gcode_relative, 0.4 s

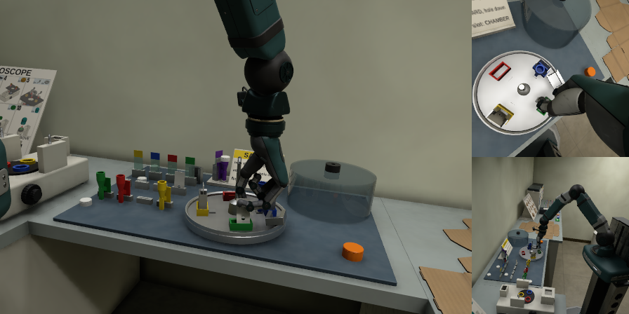R 378 -355 75, 4 57 -82, 0 -82 -57, 0, tips 37 52 116, 21 42 64, 5 44 116. Base. Camera -186 -270 313, 96 -12 -26, -10 -99 7

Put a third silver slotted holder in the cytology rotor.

G91 G1 X-1.1 Y-0.4 Z-1.0
